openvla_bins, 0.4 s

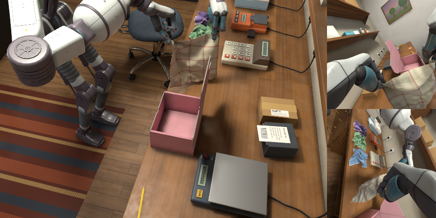R 22 -284 1230, 27 89 37, 84 -41 37, 0, tips 14 53 152, 29 59 154, 9 55 79. L 217 -305 1249, 0 90 43, -19 -42 89, 0, tips 12 -53 152, 28 -57 153, 9 -56 79. Base. Camera 1743, 0 -66 -75

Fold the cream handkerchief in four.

133 102 129 129 132 134 1 128 128 128 128 128 128 128 128 128 134 137 98 140 136 154 0 128 128 128 128 128 128 128 128 128 128 128 128
